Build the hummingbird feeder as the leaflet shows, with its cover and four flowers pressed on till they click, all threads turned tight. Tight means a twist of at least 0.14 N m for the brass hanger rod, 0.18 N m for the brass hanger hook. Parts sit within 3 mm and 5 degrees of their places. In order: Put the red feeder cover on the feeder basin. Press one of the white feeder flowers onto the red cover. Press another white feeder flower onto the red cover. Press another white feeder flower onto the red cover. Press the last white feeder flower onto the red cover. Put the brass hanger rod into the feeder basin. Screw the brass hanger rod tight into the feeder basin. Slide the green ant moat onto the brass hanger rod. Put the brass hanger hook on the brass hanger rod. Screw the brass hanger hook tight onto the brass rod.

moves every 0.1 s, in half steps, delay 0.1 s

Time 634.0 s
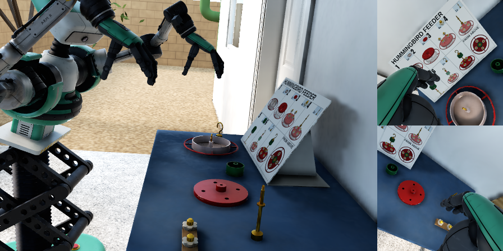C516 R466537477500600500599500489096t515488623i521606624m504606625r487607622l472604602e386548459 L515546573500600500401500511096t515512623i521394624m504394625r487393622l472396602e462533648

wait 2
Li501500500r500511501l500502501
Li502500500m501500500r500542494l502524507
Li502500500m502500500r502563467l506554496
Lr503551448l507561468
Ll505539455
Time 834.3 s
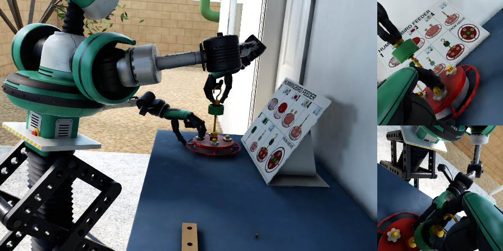C516 R532568578497600500401497513017t515531624i524560625m507565626r490540565l479539559e525522507 L511606581550586486417551523057t516486624i524416625m507412625r490457556l478458551e392593630

R502498501500616500500t502517495i499493498m499488496r500500497 Lm502514498
R502498501501616498500t502518494i499492497m500488495r500500497l501501498 Li497513499
R502498501501614498500r500500497l500500498e469516401 Lt501485499m502513499
R502498501501610498500t501517494r500500497l500500498 Lm502513498
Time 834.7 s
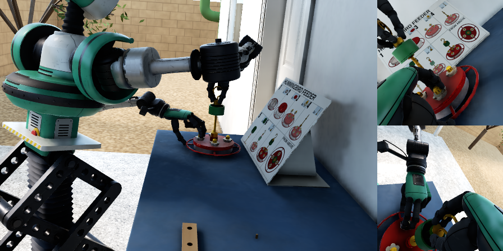C516 R531568578498600501444498583016t515532624i524560625m506565626r490540561l479540556e522525485 L511606581549586486417551523058t516486624i524415625m507412625r490457556l478458551e392592630

R503500503501604498500l500500498 Li497514499
R503500503501600498500m499487495r500501497l500501498 Lm502515498
R504502501501598498500 Lm502516498
R504502501500596497500t500512496i498495498m499488495l500501498 Lm502515498
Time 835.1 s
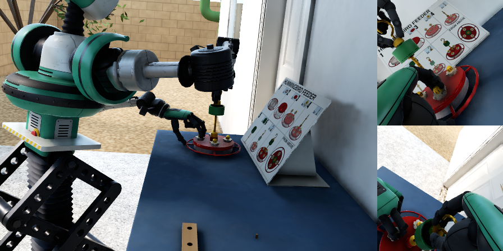C516 R531567579500600502516498599010t516535623i524557624m506563625r490540558l479540553e517528472 L511606581549586486417551523058t516486624i524415625m507411626r490457556l478458551e392593630

R504508501500598497500t500506498i499498500m500494498r499502499
R506508500498606499500
R506508500498614499500r500501501l500500501
R506510500497616497500t500504499i500499500m500496499e521436601
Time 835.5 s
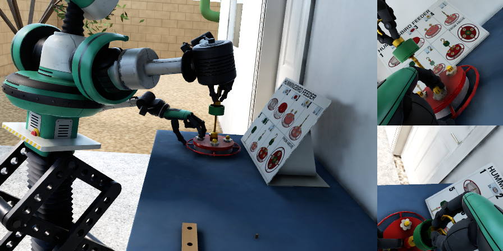C516 R531567579502600503579497561008t516536623i523557624m506562625r490542557l478541552e518525476 L511606581549586486417551523058t515486624i524415625m507411626r490457556l478458551e392593630

R506510500496618499500e514432618
R504510498496618499500t499502500i500501500m500498499r500500501l501500501e504440623
R504510498496618499500t499502500r500499502l501499502e498460621
R503510497494618500500e486460613
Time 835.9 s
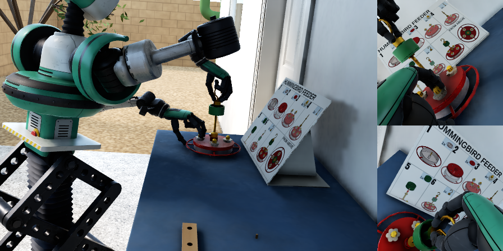C516 R532567579504600501598497480009t516535623i523556624m506562624r490542558l479541553e521512498 L511606581549586486417551523058t515486624i524415625m507411626r490457556l478458551e392593630

R503510497494618500500r500499502l500499502e476458604
R503510497496616499500i500500501m500497500e471466591 Lm502516497
R503510497497612500500t500504499e471476576
R503510497497594500500t500505499i500499500m500496500e483494556
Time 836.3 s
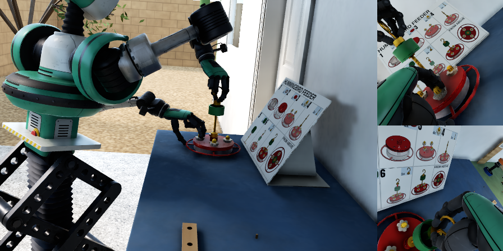C516 R532566579503600498549497413009t516535623i523556624m507561624r490541561l479540555e517504519 L511606581549586486417551523058t515486624i524415625m507411626r490457556l478458551e392593630

R501510498497570500500t500507498i500499499m499495499r500501499l500501499e495508536 Li496514499m502515498
R501510498499540502500t501508498i500498499 Lt503485499m501515498
Rt501510497i499497499m499494498r499501498l500501498
Rt501511497r499501498l500501498
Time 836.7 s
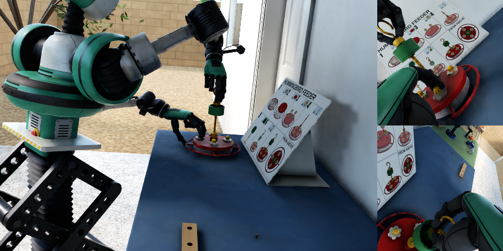C516 R532566578501600497507497400008t515535623i523555624m506561625r490542560l478541554e515503527 L511606581549586486417551523058t515486624i524415625m507411626r490457556l478458551e392593630

Rm500493498r500501497l500501498 Lm501516497
Rt501510497m500494498l500501498 Lt504485498
R502502501500500500500t501509497
Ri500498499r500500499
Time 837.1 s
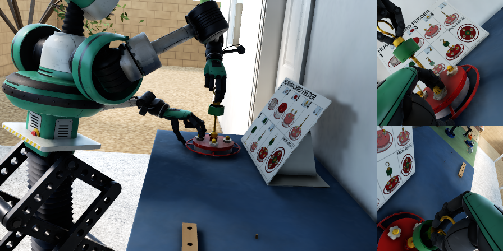C516 R532566579501600497507497400008t515535623i523555624m506561625r490543557l478542552e515503527 L511606581549586486417551523058t515486624i524415625m507412625r490457556l478458551e392593630

R503502500 Lm502515498
hold
R502500501
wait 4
R501506498499496502500t501508498i500499500m500495498
R498512499499488502500t500501499i500504501m500500499r500499502l501498502
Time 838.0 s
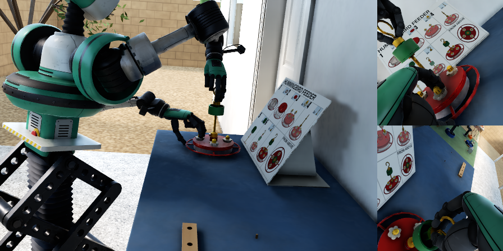C516 R532566579501600497507497400008t515535623i523555624m506561625r490543556l478542551e515503527 L511606581549586486417551523058t516486624i524415625m507412625r490457556l478458551e392593630

R498510499499464502500t500494500i501510501m500505500r500498507l501497504
R497508497499438502500t499491501i501512501m500507501r500498509l501498507
R498506496500410503500t498490502i500510501m501507501e501482456
R498506496500392503500t497489502r500499503
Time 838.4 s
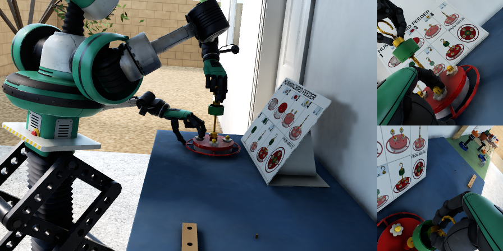C516 R532567579502600496532496405016t517533623i524564625m506565625r490540563l479539556e515502524 L511606581549586486417551523058t516486624i524415625m507412625r490457556l478458551e392593630

R498506496499384502500t497490502i500501500m500501500r500500501l500500502
R500508497499382502500t496490502e510506403 Lm501514498
R501508498499380502500e519540387
R503504500502380501500t497496500e524578375 Lm501513498
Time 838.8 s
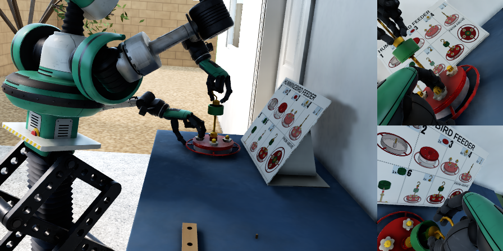C516 R532567578503600498591497459029t516524625i524568625m506568625r490540566l479539559e516500507 L511606581550586486418552523058t516486624i524416625m507412626r490457556l478458551e392593630

R503500500502382501500t500503499
R502498501503384500500t501505499 Lt502485499
R502498501503386500500 Lm502515498
R503498503503390500500t501503500
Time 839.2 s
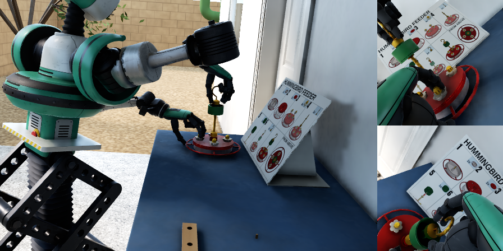C516 R532567578503600500590498543030t514523624i524568625m506568625r490540566l479539560e519517482 L511606581550586486418552523058t516487624i524416625m507412625r490457556l478458551e392593630

R506498502503396500500 Lm502514498
R503500503503400503500 Lt502484498m502513498
R503500503503402503500 Lm502514498
R505498504503402503500
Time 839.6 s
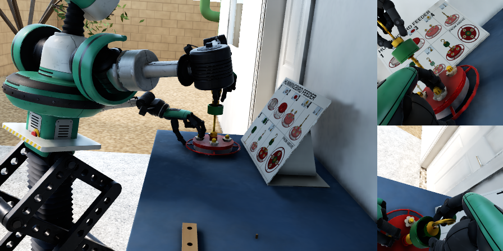C516 R532567578501600501535498594027t515526624i524568625m506568625r490540566l479539560e516528471 L511606581550586486418552523058t516487625i524416625m507412625r490457556l478458551e392593630

R503498505503400503500
R502500504503394503500 Lm502513498
R502500504502388501500
R500500506500384503500 Lm502514498
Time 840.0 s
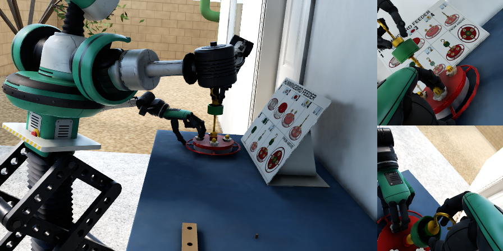C516 R533567579499600502462498592027t515526624i524568625m506568625r490540566l479539560e519526478 L511606581550586486418552523057t516487624i524416625m507412625r490457556l478458551e392593630

R499502504500382503500 Lt502484498i497513499
R497502503500382503500i500498500e516488615
R497502503500386503500
R500504500499406502500i500499500e499490589
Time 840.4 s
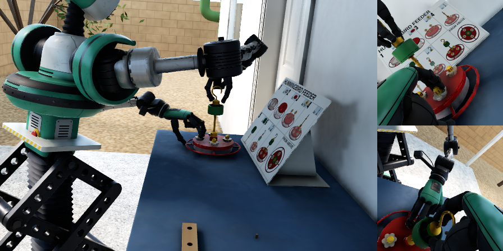C516 R532567579497600501405497531027t515526624i524568625m506568625r490540566l479539560e525524500 L511606581550586486418552523058t516487624i524416625m507412625r490457556l478458551e392593630

R501508496499432502500
R501506496498462499500e496490531 Lt501484499
R501504498
Ri500501500 Lt501484498
